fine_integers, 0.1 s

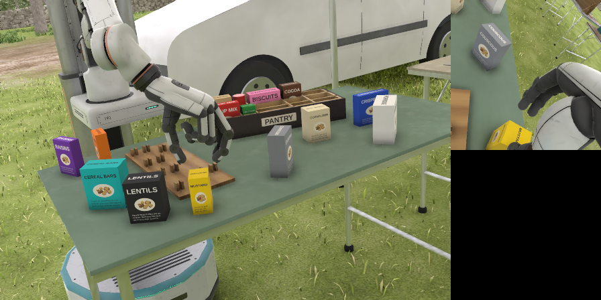R 803 -17 132, 0 0 -100, 52 86 0, 58, tips 21 27 177, 33 107 178, 9 107 178, -14 57 94, -31 55 84. Base. Camera 1697 -414 491, -83 43 -34, 50 86 -12
80338,-1713,13172,-8421,-30224,26,5847,2078,2694,17651,3344,10670,17823,915,10671,17823,-1365,5675,9366,-3053,5533,8424,0,0,0

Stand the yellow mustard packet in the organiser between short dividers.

81244,-2847,12952,-7908,-30426,-44,5871,2087,2672,17652,3341,10607,17819,912,10618,17816,-1368,5681,9382,-2980,5543,8389,-7,3,-1
